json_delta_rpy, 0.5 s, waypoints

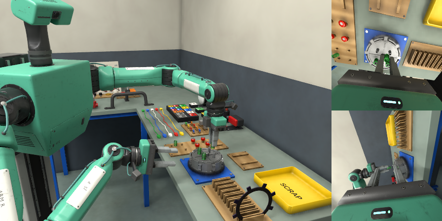R 535 4 146, 85 50 -16, -14 -8 -99, 40. L 658 192 129, -1 1 -100, 52 -86 -1, 17. Base. Camera 714 -750 585, -25 91 -33, 97 26 0

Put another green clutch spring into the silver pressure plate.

{"right": {"position": {"x": -0.1, "y": 0.7, "z": 1.2}, "rotation": {"roll": 0.0, "pitch": -0.1, "yaw": 0.0}}, "left": {"position": {"x": 8.2, "y": -8.3, "z": -6.2}, "rotation": {"roll": -0.2, "pitch": -0.3, "yaw": 0.0}, "grip": 0.10}, "base": {"forward": -0.1, "left": -0.1, "turn_left": 0.0}}
